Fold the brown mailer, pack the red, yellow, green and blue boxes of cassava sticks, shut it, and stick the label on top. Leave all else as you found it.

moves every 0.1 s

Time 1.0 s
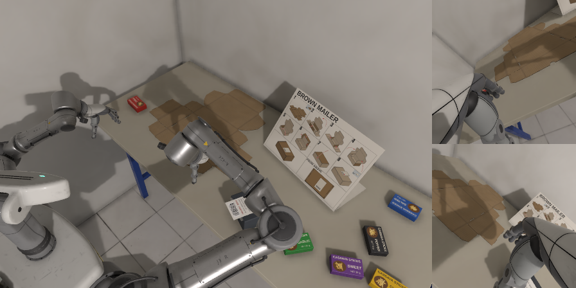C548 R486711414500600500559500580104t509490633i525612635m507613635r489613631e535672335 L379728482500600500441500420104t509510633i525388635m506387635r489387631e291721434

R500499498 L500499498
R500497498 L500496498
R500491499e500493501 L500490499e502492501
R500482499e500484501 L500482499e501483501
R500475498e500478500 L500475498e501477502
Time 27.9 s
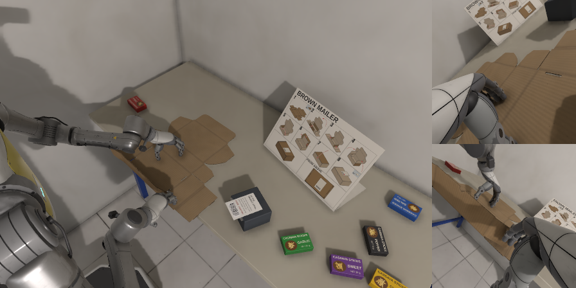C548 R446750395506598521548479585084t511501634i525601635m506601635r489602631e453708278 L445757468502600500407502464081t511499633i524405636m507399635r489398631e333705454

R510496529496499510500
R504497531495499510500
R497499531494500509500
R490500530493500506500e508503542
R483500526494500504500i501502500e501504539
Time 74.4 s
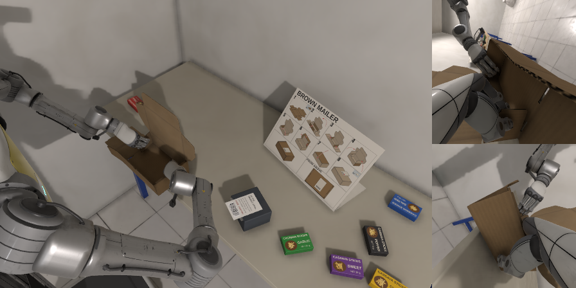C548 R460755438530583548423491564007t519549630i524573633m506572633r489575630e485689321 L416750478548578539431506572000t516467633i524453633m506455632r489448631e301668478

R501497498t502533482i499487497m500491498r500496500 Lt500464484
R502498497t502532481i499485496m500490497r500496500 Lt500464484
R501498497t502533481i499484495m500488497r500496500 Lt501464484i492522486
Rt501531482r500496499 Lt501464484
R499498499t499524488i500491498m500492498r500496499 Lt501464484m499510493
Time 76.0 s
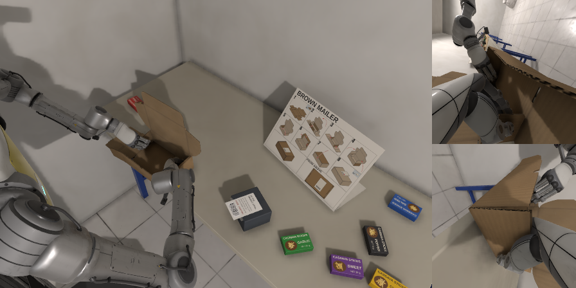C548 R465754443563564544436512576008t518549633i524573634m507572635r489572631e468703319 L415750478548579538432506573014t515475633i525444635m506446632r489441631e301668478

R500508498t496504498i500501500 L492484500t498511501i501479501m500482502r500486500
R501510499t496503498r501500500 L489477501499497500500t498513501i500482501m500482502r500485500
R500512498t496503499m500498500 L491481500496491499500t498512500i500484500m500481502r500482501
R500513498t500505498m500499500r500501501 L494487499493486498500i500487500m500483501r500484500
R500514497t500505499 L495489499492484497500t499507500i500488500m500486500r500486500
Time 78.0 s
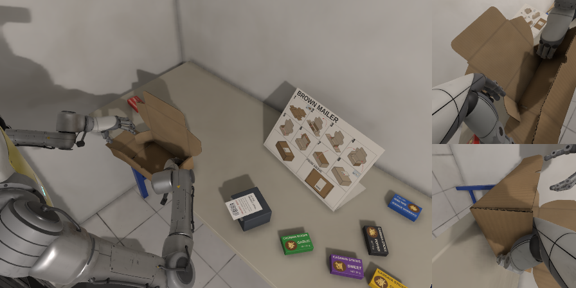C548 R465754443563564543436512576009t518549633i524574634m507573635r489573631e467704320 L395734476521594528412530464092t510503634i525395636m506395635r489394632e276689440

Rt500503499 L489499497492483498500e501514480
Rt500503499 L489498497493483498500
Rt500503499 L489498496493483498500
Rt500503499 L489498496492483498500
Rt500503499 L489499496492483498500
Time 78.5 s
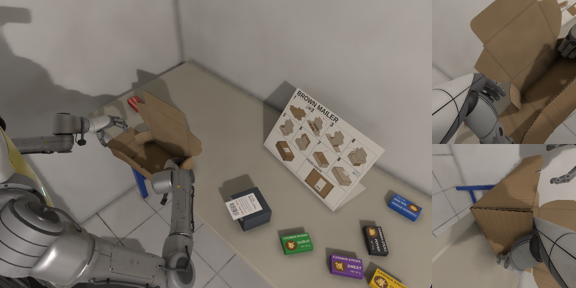C548 R465754443563564543436512576009t518549633i524574634m507573635r489573631e467704320 L388734475518597519429526435092t510503634i525395636m506395635r489394632e276696429

Rt500503499 L489499497492483499500
Rt500503499 L489499497492483499500
Rt500503499 L489498497492483498500
Rt500503499 L489498497492483498500
Rt500503499 L489498497492484499500e509510487
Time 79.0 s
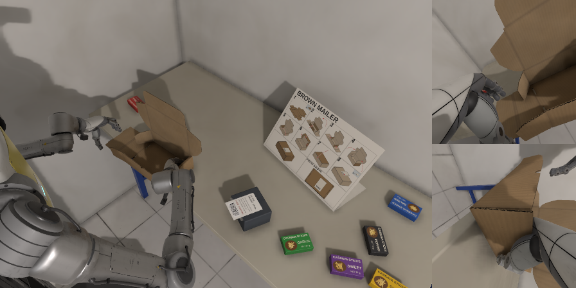C548 R465754443563564543436512576009t518549633i524574634m507573635r489573631e467704320 L382734473517598509453516413092t510503634i525395636m506395635r489394632e279703418

Rt500503499 L491498497493486499500e509508490
Rt500503499r500498500 L493499498495489499500e508507492
Rt500503499 L496500499498494500500e505504496
Rt500503499 L499499499
Rt500503499
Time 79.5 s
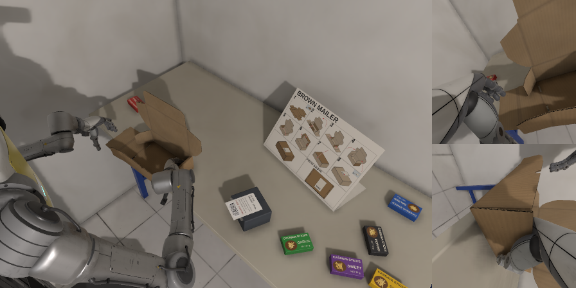C548 R465754443563564543436512576009t518549633i524574634m507573635r489573632e467704320 L380733473517598505465511407092t510503634i525395636m506395635r489394632e282705414

Rt500503499
Rt500503499
Rt500503499
Rt500503499 L500500500
Rt500503499r500498499
Rt500503499
Rt500503499
Rt500503499
Rt500503499r500499500 L500500499
Rt500503499 L505506502499499500500
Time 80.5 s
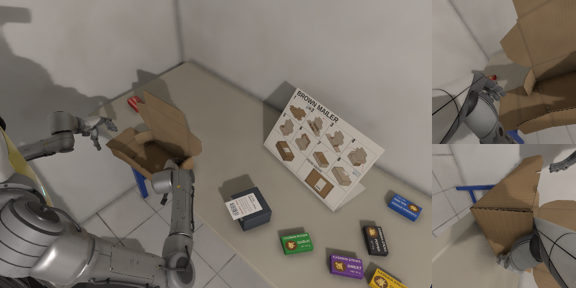C548 R465754443563564543436512576009t518549633i524574634m507573635r489573631e467704320 L380734473517598505465511407092t510503634i525395636m506395635r489394632e282705415

Rt500503499 L511513506499498500500
Rt500503499 L514518509499497500500
Rt500503499 L515519510499497500500
Rt500503499 L515519509498497500500
Rt500503499 L516519509498497499500
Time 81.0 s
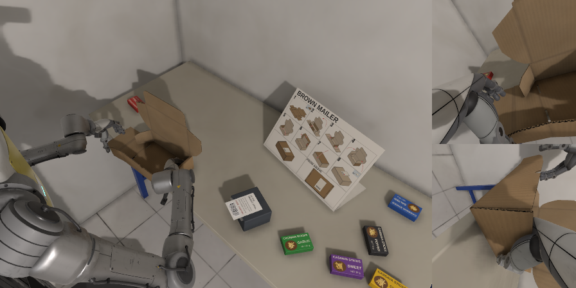C548 R465755443563564543436512576009t518549633i524574634m507573635r489573631e467704320 L387743478516599503469508405092t510503634i525395636m506395635r489394632e291710416

Rt500503499 L516517511499497499500
Rt500503499 L515514512499497500500e519506510
Rt500503499r500498499 L516508513498500500500
Rt500503499 L517502514497503500500
L517498510497509500500
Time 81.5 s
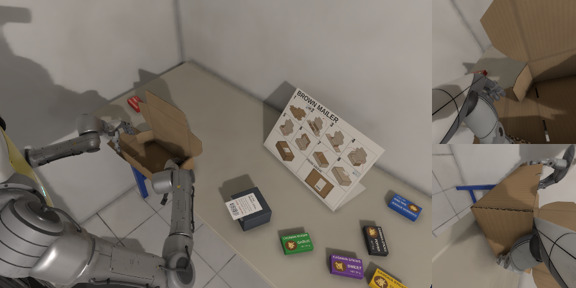C548 R466755442564564543436512576009t518548633i524574634m507572634r489571631e467704320 L395749484517599499471504404092t510504634i525395636m506395635r489394632e300712422

Rt500505498m500499500 L518497504497514500500
Rt500506498r500501501 L519497495497517500500t500499500
Rt500506498 L520497488498516499500
Rt500506498 L520497484499510499500t500498500
Rt500506498r500499500 L521497482499504499500
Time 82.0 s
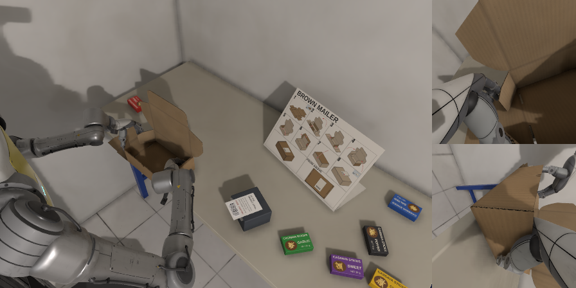C548 R466755443564564543436512576010t518547633i524574634m507571634r489572631e467704320 L404748483515598492449501414092t510504634i525395636m506395635r489394632e302710433

Rt500506498 L522497481
Rt500505498 L522497480499499498500
Rt500505498r500499500 L522498480i500499500e518508495
Rt500505499 L521498481t500501500e518507496
Rt500505499 L518498484t500502500i501499500
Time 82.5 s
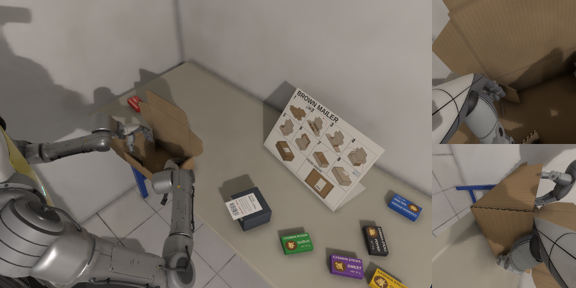C548 R466755443563564543436512576010t518547633i524574634m507572635r489572632e467704320 L416748473517598490448500415090t510501634i524395636m506395635r489394632e310713430

Rt500505499 L515498486499500499500
Rt500505498 L509499491t500502500
Rt500505498
Rt500504498 Lt500502500
Rt500504499m500498500 Li501499499
Rt500504499
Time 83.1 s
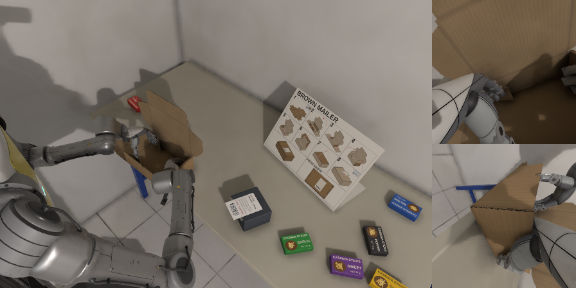C548 R466755443563564543436512576009t518548633i524574634m507572635r489572632e467704320 L420747469518598489448500415092t510503634i525395635m506395635r489394632e314715428

Rt500504499
Rt500505498
Rt500505498 Lt500501499
Rt500505498 Li500498500
Rt500504498
Rt500504498
Rt500504498 Li500499500
Rt500504499 Lt500502500i500498500m500498500r500498500
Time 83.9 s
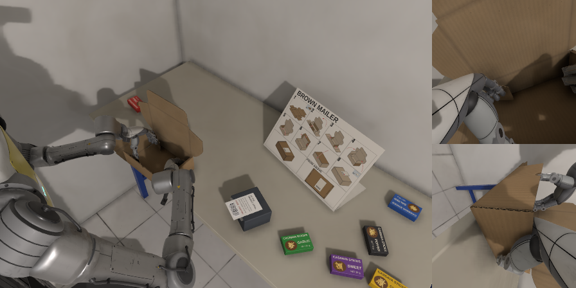C548 R466755443563564543436512576009t518548633i524574634m507572635r489572632e467704320 L420747469518598489448500415092t510503633i525394635m506395635r489394632e314715428

Rt500504499 Lt499506500i500494500m500494500r500495500
Rt500504499 Lt499509499m500492500r500493500
Rt500504499 Lt499509498i500494499
Rt500504499 Li500495498
Rt500504499 Lt499505498
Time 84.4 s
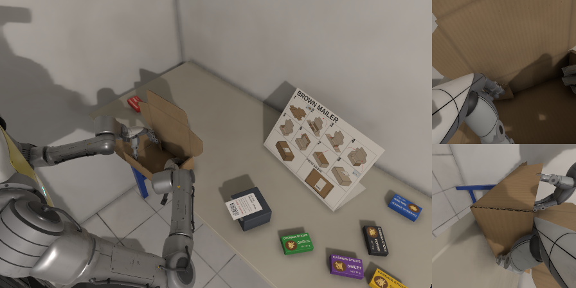C548 R466755443563564543436512576009t518548633i524574634m507572635r489572632e467704320 L420747469518598489448500415104t509510633i525388635m506387635r489387632e314715428

Rt500504498
Rt500504498 L500499500i499499499
Rt500504499 L500499501t500503498i499501500
Rt500504499 L501499501t500502499i499503501
Rt500504499 Lt500500499i500505502
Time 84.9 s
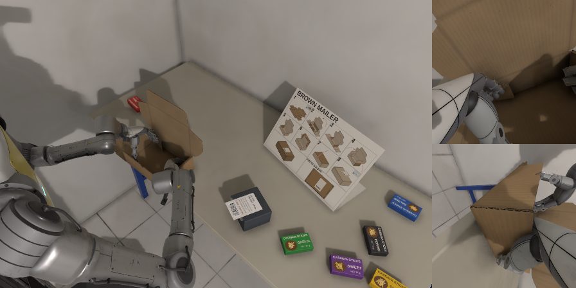C548 R466755443563564544436512576009t518548633i524574634m507572635r489572632e467704320 L420747470518598489448500415104t508513631i524388634m506387635r489387632e314715429

Rt500504499 L501500500t500497501i500503502
Rt500504499 L501500501t501495502i501499500
Rt500504499 L501499501t501494502m501499500
Rt500504498 L497499502t501495501i500497499
Rt500504498 L489499504501500500500t500498500
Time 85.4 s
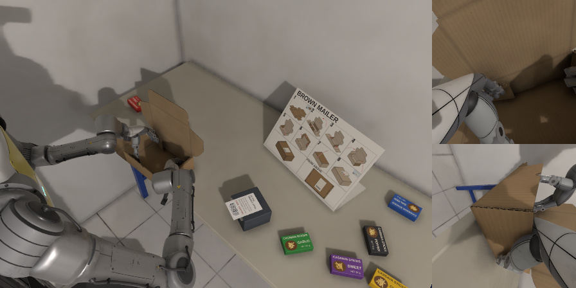C548 R466755443563564543436512576009t518548633i524574634m507572635r489571632e467704320 L421747470518598489448500415101t509506633i525389635m507388635r489387632e315715429

Rt500504498 L482500507
Rt500504499 L479501511501500501500
Rt500504499 L479501515
Rt500504499m500498499 L479500517i501498500
Rt500504499 L480500516500500501500
